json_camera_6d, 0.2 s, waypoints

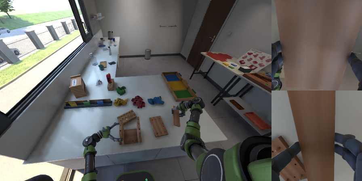R 399 230 890, -15 67 73, 96 29 -6, 53, tips 0 -34 144, 12 36 146, -12 36 146. L -121 323 727, 100 -7 5, -8 -68 72, 113, tips 0 64 146, 12 -66 147, -12 -66 147. Base. Head -6 43. Camera 1688, 0 -73 -69
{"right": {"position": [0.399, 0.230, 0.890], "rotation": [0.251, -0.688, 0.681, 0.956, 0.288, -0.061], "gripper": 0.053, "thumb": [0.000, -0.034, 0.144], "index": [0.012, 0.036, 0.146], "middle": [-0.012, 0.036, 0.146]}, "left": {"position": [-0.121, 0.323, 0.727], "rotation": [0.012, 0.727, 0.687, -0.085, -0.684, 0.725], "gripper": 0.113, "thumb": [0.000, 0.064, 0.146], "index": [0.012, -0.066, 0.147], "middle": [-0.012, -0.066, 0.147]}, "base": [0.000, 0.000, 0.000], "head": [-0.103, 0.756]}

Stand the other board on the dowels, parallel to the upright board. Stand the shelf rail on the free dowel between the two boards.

{"right": {"position": [0.399, 0.229, 0.891], "rotation": [0.251, -0.687, 0.682, 0.956, 0.287, -0.062], "gripper": 0.038, "thumb": [0.000, 0.003, 0.131], "index": [0.012, 0.003, 0.136], "middle": [-0.012, 0.003, 0.136]}, "left": {"position": [-0.120, 0.337, 0.740], "rotation": [0.001, 0.727, 0.687, -0.087, -0.684, 0.724], "gripper": 0.099, "thumb": [0.000, 0.020, 0.145], "index": [0.012, -0.029, 0.149], "middle": [-0.012, -0.028, 0.149]}, "base": [0.000, 0.000, -0.001], "head": [-0.103, 0.756]}
